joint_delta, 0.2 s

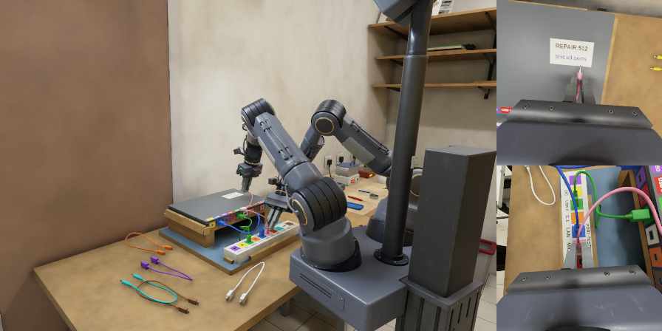R joints -58 70 -51 102 -97 -66 43, 397 102 80, -17 59 -79, 97 25 -2, 9. L joints -13 55 11 67 -43 59 53, 631 66 158, 25 6 -97, 25 -97 0, 9. Torso joints 584. Base. Camera -485 773 543, 82 -53 -21, -54 -84 2

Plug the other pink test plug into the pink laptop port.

R497501499500500503503512 L500500500501500500500491 B500500500
